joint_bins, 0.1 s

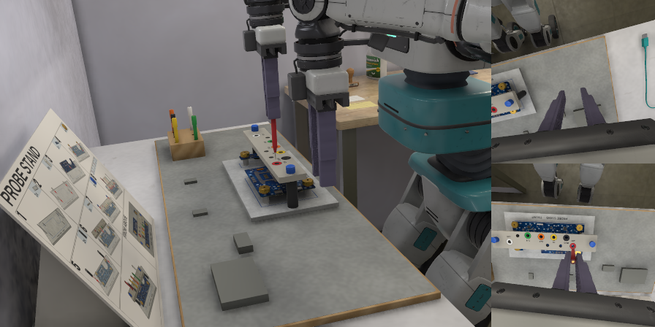R joints 106 -2 -86 77 105 -97 81, 411 83 207, 0 0 -100, 0 100 0, 11. L joints 116 72 -102 118 -77 97 -134, 375 327 165, 0 0 -100, 0 100 0, 34. Torso joints 313. Base. Camera 550 1031 461, -7 -93 -35, -99 11 -9

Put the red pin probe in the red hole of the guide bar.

128 128 128 127 128 128 127 0 128 128 128 128 128 128 128 68 128 128 128 128
